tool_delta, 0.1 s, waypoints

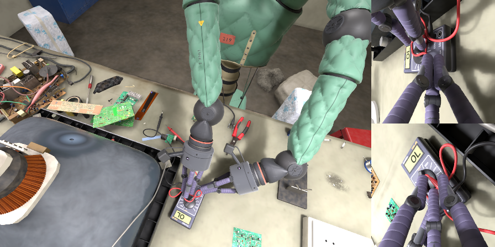R 30 566 113, -18 74 -65, -74 33 59, 16. L 83 577 120, -88 45 -17, 7 45 89, 2. Camera 617, 4 86 51, 100 -4 0

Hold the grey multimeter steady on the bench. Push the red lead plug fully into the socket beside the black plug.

R506495491501500500501 L493506504498498498498
